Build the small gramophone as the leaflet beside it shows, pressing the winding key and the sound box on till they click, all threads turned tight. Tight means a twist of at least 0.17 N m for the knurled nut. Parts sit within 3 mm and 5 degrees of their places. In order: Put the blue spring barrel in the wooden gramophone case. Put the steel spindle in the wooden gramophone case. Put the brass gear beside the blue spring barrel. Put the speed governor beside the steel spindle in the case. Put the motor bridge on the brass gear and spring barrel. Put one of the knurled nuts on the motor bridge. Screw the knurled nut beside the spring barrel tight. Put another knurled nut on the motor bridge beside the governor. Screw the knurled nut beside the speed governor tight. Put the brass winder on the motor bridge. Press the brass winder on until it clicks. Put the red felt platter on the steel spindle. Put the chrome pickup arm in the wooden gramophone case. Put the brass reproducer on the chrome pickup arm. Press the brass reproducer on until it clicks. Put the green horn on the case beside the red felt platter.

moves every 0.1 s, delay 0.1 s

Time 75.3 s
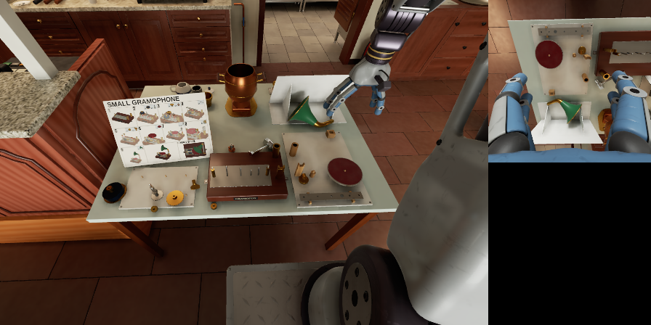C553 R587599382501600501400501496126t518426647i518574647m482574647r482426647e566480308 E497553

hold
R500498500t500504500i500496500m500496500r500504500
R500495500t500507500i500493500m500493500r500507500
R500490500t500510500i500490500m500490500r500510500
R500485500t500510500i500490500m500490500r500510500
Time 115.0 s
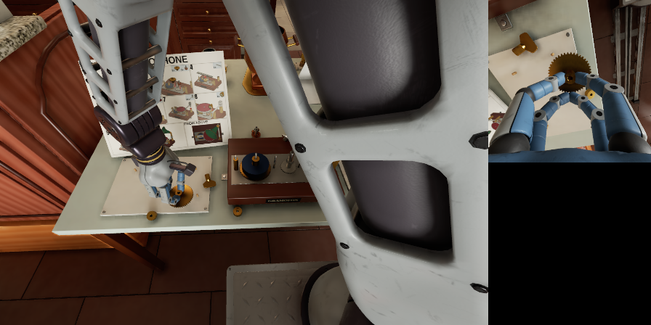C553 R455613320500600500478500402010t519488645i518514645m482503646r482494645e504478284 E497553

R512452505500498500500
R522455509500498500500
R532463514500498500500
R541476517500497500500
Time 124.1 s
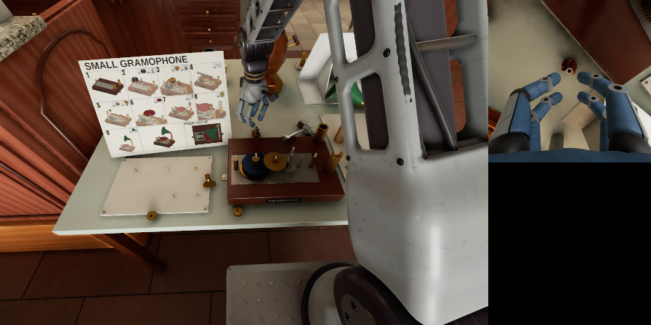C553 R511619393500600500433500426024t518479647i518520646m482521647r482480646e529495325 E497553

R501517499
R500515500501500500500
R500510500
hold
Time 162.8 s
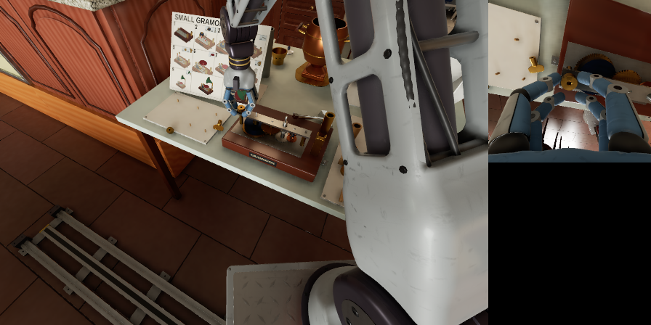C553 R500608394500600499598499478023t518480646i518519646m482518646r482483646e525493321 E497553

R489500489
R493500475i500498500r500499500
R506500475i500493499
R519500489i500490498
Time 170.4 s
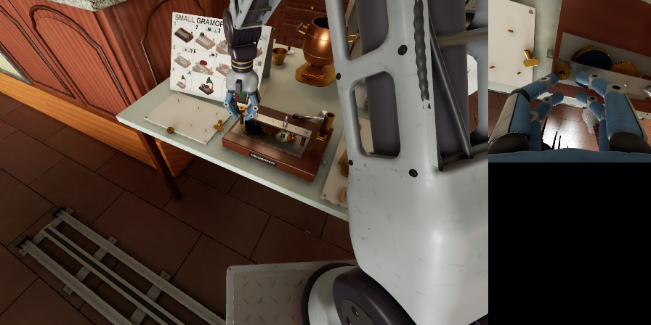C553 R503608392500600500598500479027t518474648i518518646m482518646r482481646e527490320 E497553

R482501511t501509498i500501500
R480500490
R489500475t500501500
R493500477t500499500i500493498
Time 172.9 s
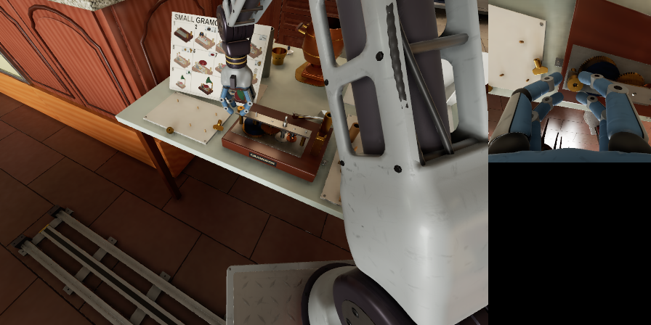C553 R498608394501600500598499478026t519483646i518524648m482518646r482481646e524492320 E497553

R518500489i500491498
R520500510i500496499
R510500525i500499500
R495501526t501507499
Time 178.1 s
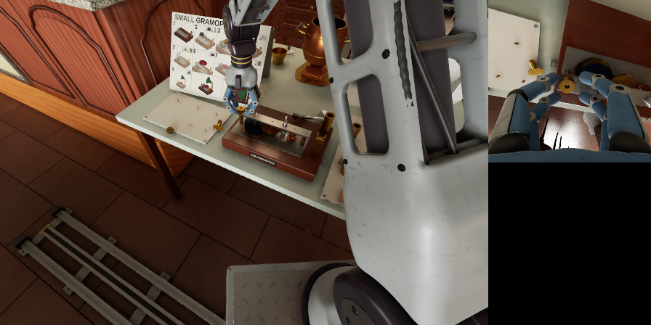C553 R501608394500600499598499478031t518476646i518523647m482523646r482477646e526492321 E497553

R498500491
R498500491
R498500494
hold
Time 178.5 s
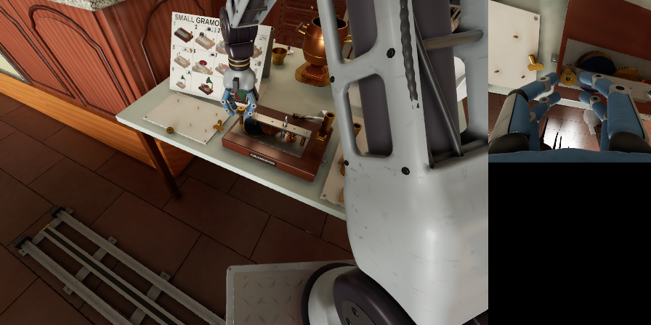C553 R500608391500600500598499478031t518476646i518523647m482523646r482477646e525491319 E497553

R500500500
Rt500501500i500498500m500499500r500501500
Rt500505500i500495500m500496500r500504500
hold
Rt500505500i500495500m500496500r500504500
Rt500499500i500495500m500496500r500504500
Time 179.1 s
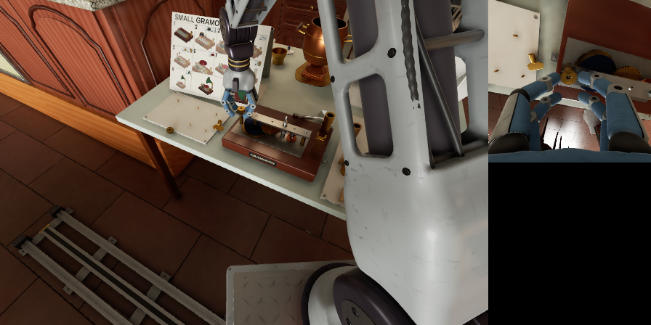C553 R500608391500600499598499478024t518480647i518519647m482520646r482480646e525491319 E497553

Rt500499500i500499500m500496500r500504500
Rm500496501r500504501
Rm500496500r500504500
Rm500495500r500505500
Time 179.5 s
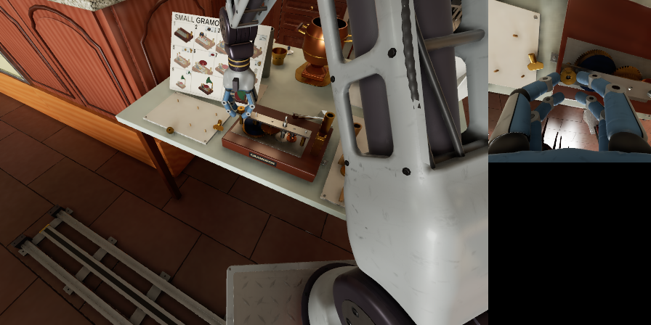C553 R500608391500600499598499478024t518479647i518518647m482516646r482483647e525491319 E497553

Rm500494500r500506500
Rr500505500
Rm500495500r500505500
Rm500494500r500506500
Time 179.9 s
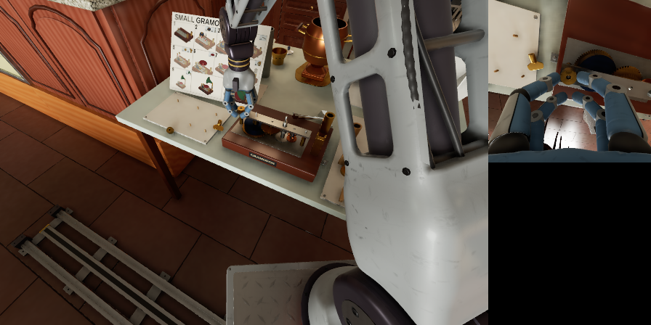C553 R500608391500600499598499478024t518479647i518519647m482511647r482489647e525491319 E497553

hold
Rt500506498i500492497m500494497r500506497
Rt500514495i500480492m500483490r500517490
Rt500522491i500469485m500473482r500527482
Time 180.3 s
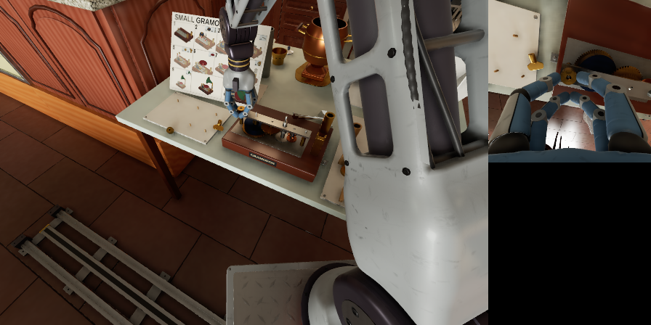C553 R500608391500600499598499478021t518481646i518517646m482506646r482494646e525491319 E497553

Rt500522490i500468483m500472481r500528481
R500500500500501500500t500522490m500472482r500528482
R499500501500508500500
R498499501500515500500i500469484
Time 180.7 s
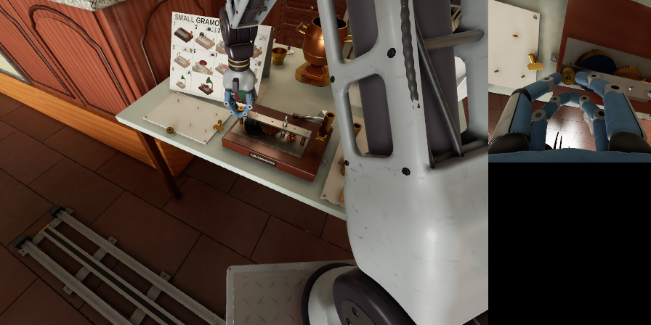C553 R500608391500600499596499473018t518482646i518516646m482505645r482495645e525491319 E497553

R497499501500518500500
R497499501500519500500
R497500501500519500500
R497500502500518499500
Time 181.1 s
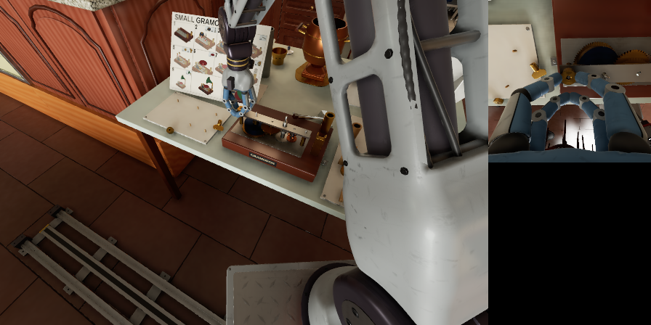C553 R499608392500600499587500451019t518482646i518516646m482505645r482495645e525491320 E497553

R498500502500518499500
R498500502501519500500
R498500502501519500500
R498500502500517500500
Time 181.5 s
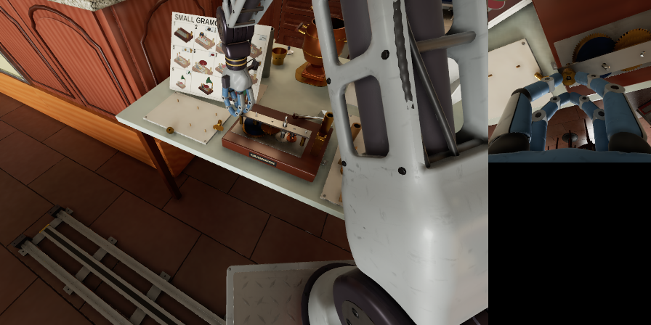C553 R498608393500600500568500426016t517483645i518515646m482505645r482495645e524492320 E497553

R498501501499510500500
Rt501513494i500475487m500474484r500526484
R499503500500501500500
Rt501515493i500473485m500472482r500528482
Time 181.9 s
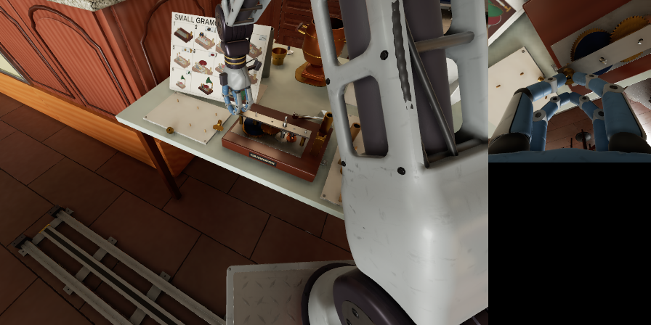C553 R498607393501600500561499420008t517488644i518512645m482505645r482495645e524492320 E497553

hold
R500500500500500500500
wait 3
R500500500500500500500
hold
Rm500473482r500527482
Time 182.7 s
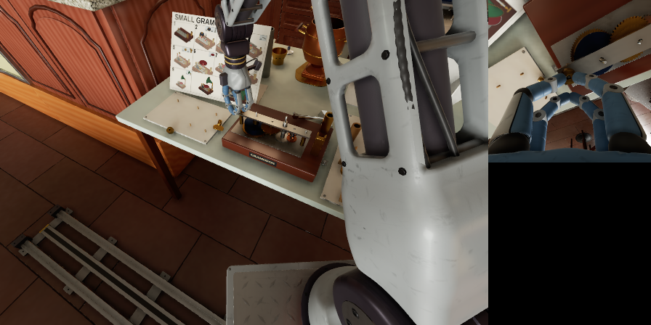C553 R498607393501600500561500421008t517488644i518512645m482505645r482495645e524491320 E497553

Rm500474482r500526482
Ri500473485
Rt501512494i500477488m500479486r500521486
Rt501502499i500491496m500497496r500503496
Rt501491502i500507501m500517501r500483501
Rt501488503i500512502m500523503r500477503
Rt501486503i500514502m500521503
Rt500490502i500509501m500511501r500489501
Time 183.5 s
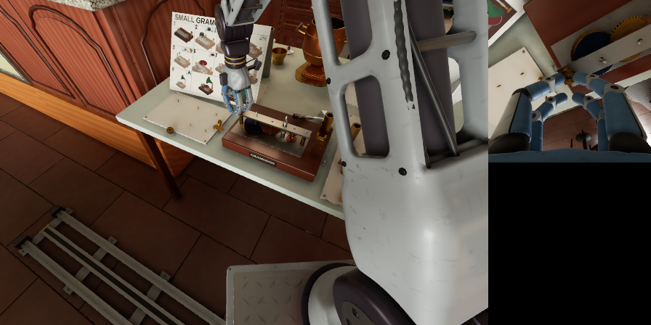C553 R498607393501600500561500421023t518479646i518519646m482520646r482479646e524491320 E497553

Rt500498500i500503500m500503500r500497500
Rt500501500r500501500
Rt500502500m500499500
hold
Rt500501500m500499500r500501500
Rm500499500r500501500
hold
R500497500m500499500r500501500
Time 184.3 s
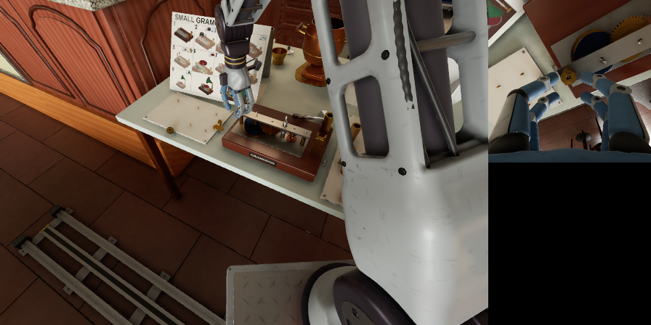C553 R498607393501600500561499421033t519476647i518524646m482525646r482475647e524491320 E497553

R499493500499500501500t500499500i500501500
R497485500499499501500t500498500i500502500m500501500r500499500
R495477500500496500500
R490480500501487498500i500501500
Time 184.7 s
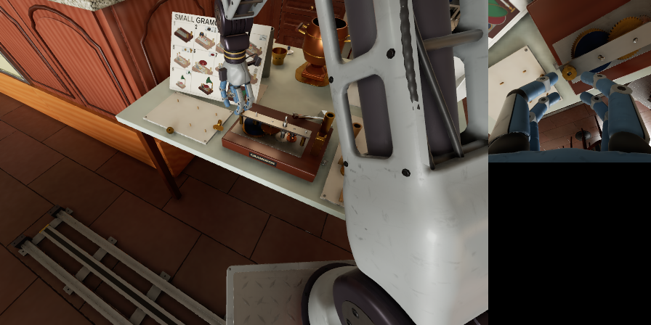C553 R497603393500600499562499421035t519475647i518525646m482525646r482475647e525490319 E497553

R486493501501476496500
R483503500501469496500
R480507500501467496500
R479509500501467495500
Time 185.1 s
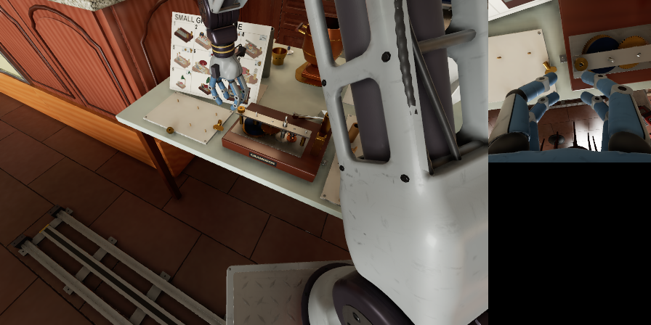C553 R489600393506600502589496455036t519474647i518526646m482526646r482474647e520491317 E497553

R479509500501467495500
R479509500501467496500
R479509500501467496500
R479509500501466495500
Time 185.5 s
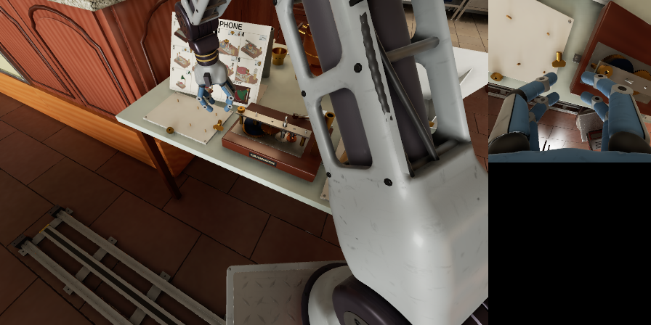C553 R480604393511599508599489503036t519474647i518526646m482526646r482474647e513494317 E497553

R480508500501467495500
R480510500501467496500
R480509500501467496500
R480509500501467496500
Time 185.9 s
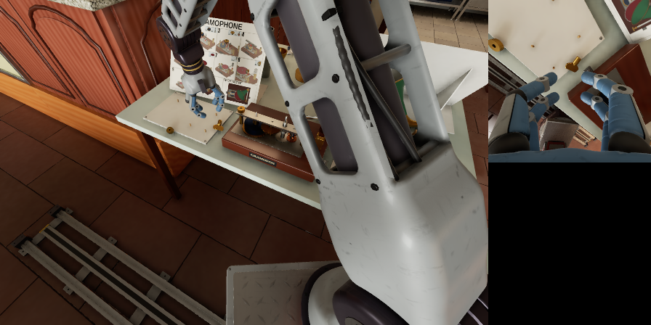C553 R471608393512598516584481550036t519474647i518526646m482526646r482474647e507497317 E497553

R479509500501467496500
R480509500500467494500
R479509500499468491500
R479509500498469489500
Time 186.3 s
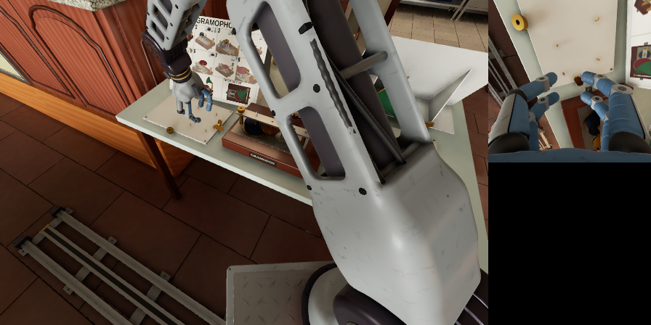C553 R463612394512597521553476581036t519474647i518526646m482526646r482474647e503499316 E497553

R479509500498469489500
R479508500498468489500
R479509500498468488500
R480509500498469488500
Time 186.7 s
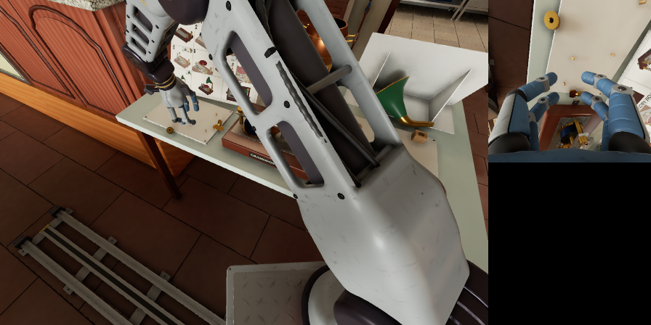C553 R454615394518595525506473596036t519474647i518526646m482526646r482474647e495505317 E497553

R479509500498469489500
R479509500497468489500
R479509500497468489500
R480510500498469489500
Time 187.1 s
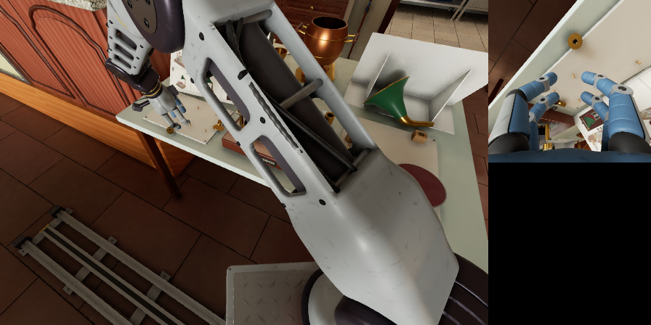C553 R444620394521592532451482585036t519474647i518526646m482526646r482474647e487513316 E497553

R480509500498469489500
R481509500498470489500
R482508500498473490500
R486506500499479493500
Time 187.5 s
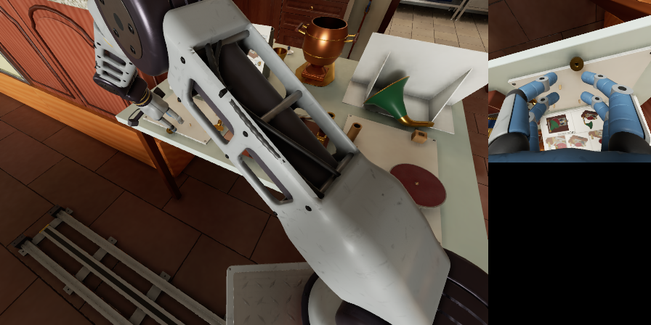C553 R436624394521590539417495556036t519474647i518526646m482526646r482474647e481518315 E497553

R491503500499486496500
R496502500499492497500
R499502500500497499500
hold
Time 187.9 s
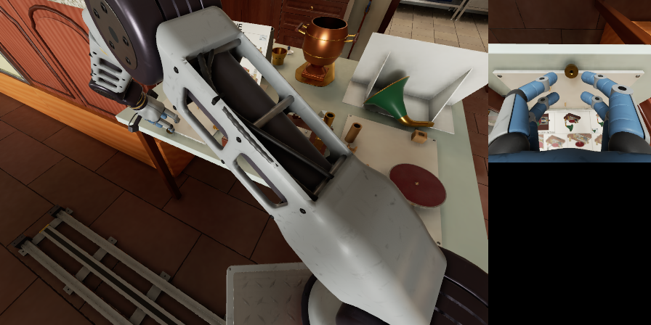C553 R433625394519589541410500543036t519474647i518526646m482526646r482474647e480519315 E497553

hold
hold
R499502502500501500500
R499505504500502499500
R500511507500503499500
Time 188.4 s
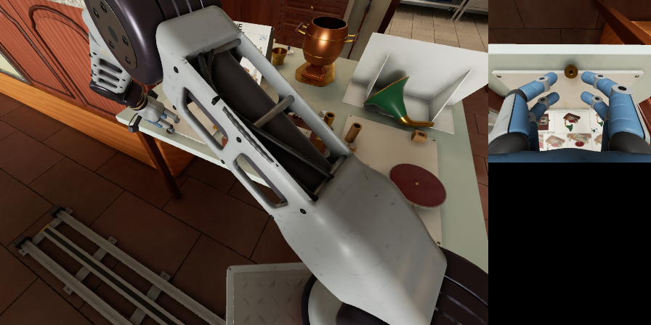C553 R433625394519589541410499544036t519474647i518526646m482526646r482474647e480519315 E497553

R502513508500503500500
R502512506
R501508504
hold
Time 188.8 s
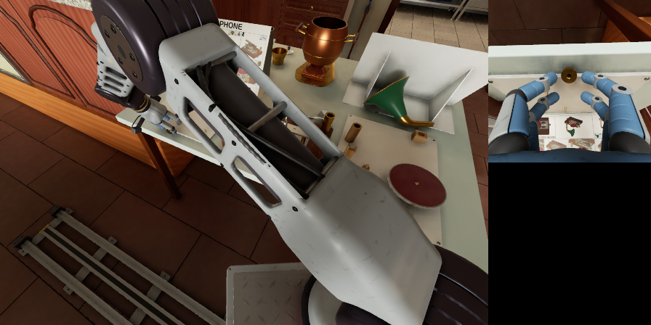C553 R434630397521589540412500547036t519474647i518526646m482526646r482474647e479525318 E497553

hold
R500500500t500502500i500498500m500499500r500502500
Rt500505500i500495500m500496500r500505500
Rt500505500
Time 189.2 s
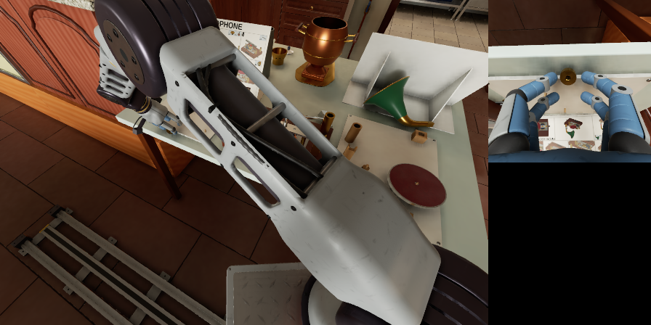C553 R434631398521589540412500547033t519476647i518524646m482525646r482476647e479525318 E497553

Rt500505500i500495500m500496500r500505500
Rt500505500i500495500m500496500r500505500
Rt500505500i500495500m500496500r500505500
Rt500501500i500495500m500496500r500505500
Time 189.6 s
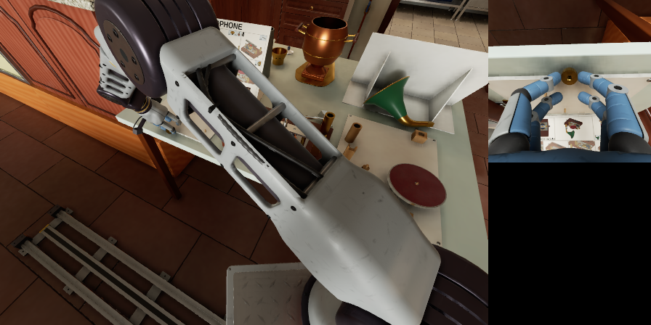C553 R434631398521589540412500547023t519481647i518520647m482520646r482482647e479525318 E497553

Ri500500499m500496501r500505500
Ri500500499m500496500r500505500
Rm500495500r500505500
Rm500494500r500505500
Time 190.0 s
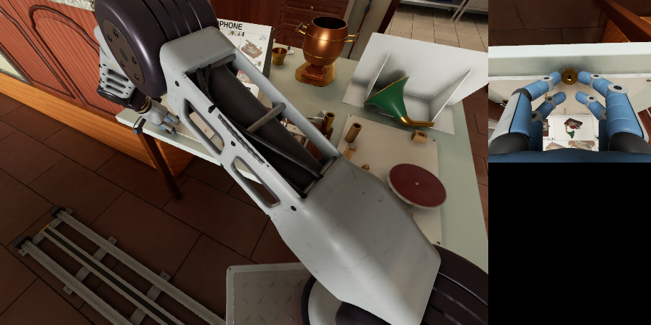C553 R434631398521589540412500547024t519481647i518520646m482516647r482487647e479525318 E497553

Rr500505500
Rm500495500r500505500
Ri500500501m500494500r500505500
Rr500505500
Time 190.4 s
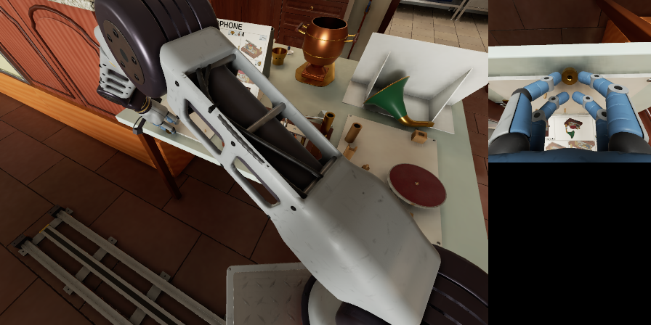C553 R434631398521589540412500547024t519481647i518521647m482510647r482493647e479525318 E497553

Rm500494500
Rt500505498i500494497m500495497r500505497
Rt500511496i500486494m500487493r500513493
Rt500515494i500478491m500481488r500520488
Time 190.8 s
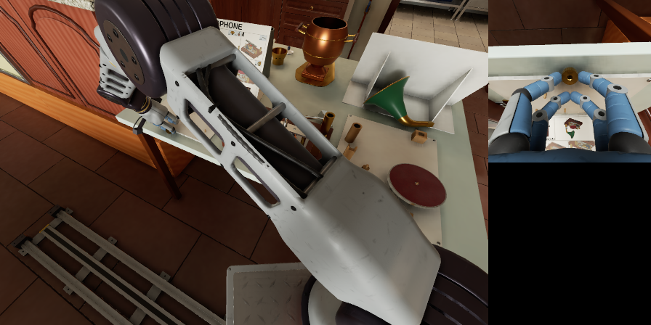C553 R434631398521589540412500547022t519482646i518520646m482507647r482495647e479525318 E497553

Rt500515494m500480489r500520489
Rr500520489
Rt500512495i500483494m500484492r500517491
Rt500508497i500490497m500490495r500511495
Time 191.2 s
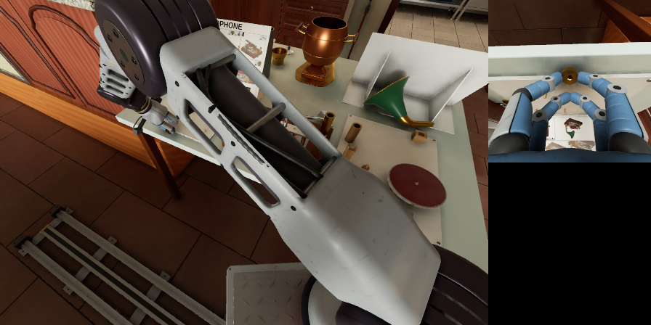C553 R434631398521589540412500547019t519483646i518518646m482506646r482496646e479525318 E497553

Rt500506498i500492498m500492497r500508496
hold
R500499500i500491497
R500494500r500509496
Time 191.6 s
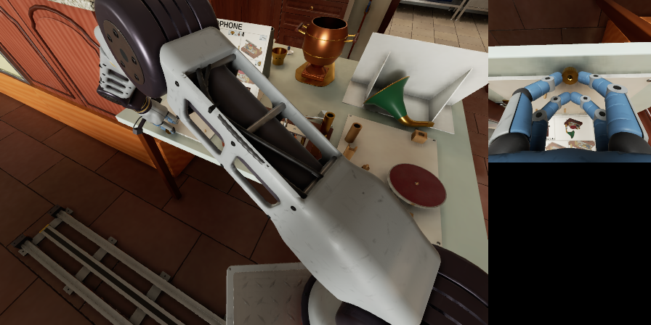C553 R434631398521589540412500547020t519483646i518519646m482507646r482495646e479525318 E497553

R500486500
R502476499499498500500
R503466499498496499500
R507457499496492498500
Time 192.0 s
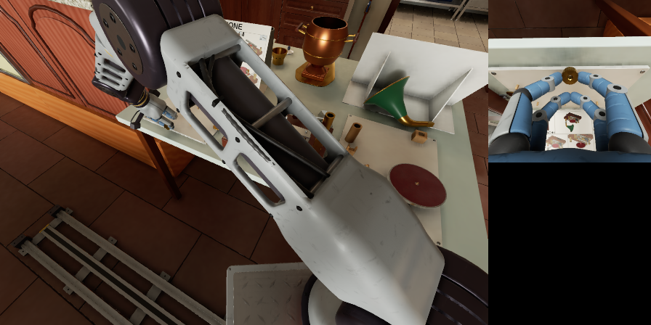C553 R434621398520589540410501544020t519483646i518519646m482507646r482495646e481519316 E497553

R510452498494489497500
R512449498493487497500
R513450498493486497500t500507498i500490497m500490496r500510496
R518452497493485496500
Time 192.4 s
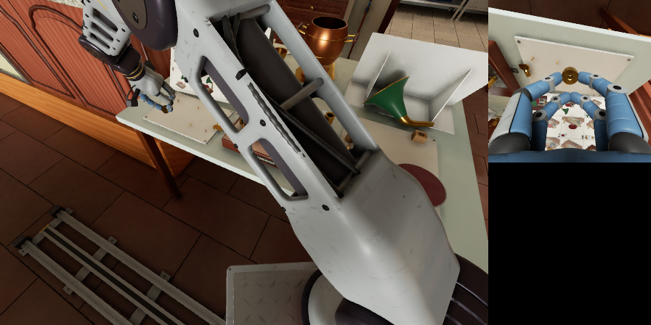C553 R439599397517592535404508526020t519483646i518519646m482507646r482495646e490506312 E497553

R525456495492485496500t500509497i500487496m500488494r500512494
R534466492492484497500t500510496i500485495m500486493r500514493
R541477490493484498500t500512495i500483493m500484491r500516491
R547487489494484499500t500513494i500481492m500482490r500518490
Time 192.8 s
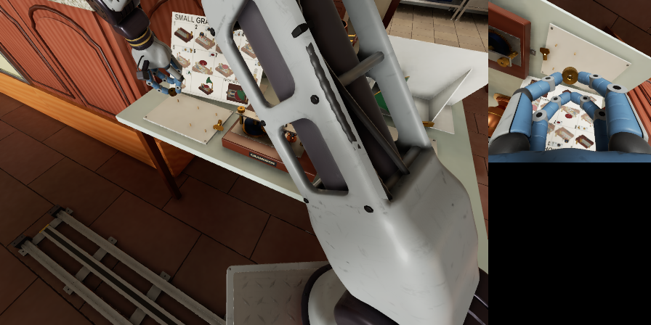C553 R453585393514595529401514501019t519483646i518519646m482506646r482495646e502492308 E497553

R550494489495485499500t500514494i500479492m500481490r500520489
R552498489495485499500t500512495i500483493m500484492r500517491
R552500489494485499500t500513495i500480493m500482491r500519490
R552500488494486499500t500514494i500479492m500481490r500520489
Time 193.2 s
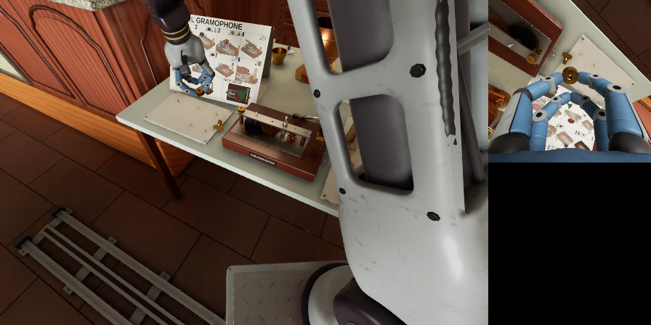C553 R476583388509597524404515477019t519484646i518519646m482506646r482496646e516481302 E497553

R551500488495486499500
R551499489495485499500t500512495i500482493m500484491r500517491
R551499489494485499500t500510496i500485494m500486493r500515492
R551499488494486499500t500512495i500483493m500484492r500517491
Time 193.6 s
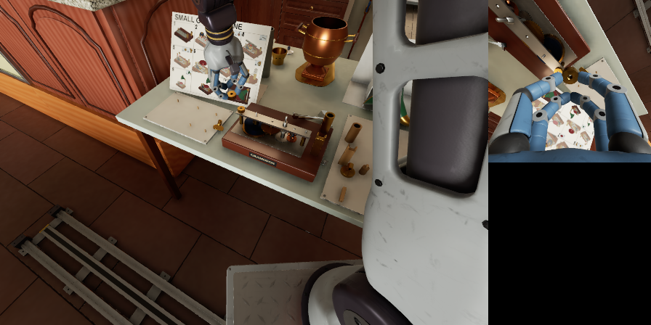C553 R498583383505598518411513456019t519484646i518519646m482506646r482496646e529475297 E497553

R551500488495486499500t500513495i500480492m500482491r500519490
R551500488495485499500t500514494i500479491m500481490r500520489
R551500489494485499500t500512495i500481493m500483491r500518491
R550503489494484499500t500514494i500479492m500481490r500520489
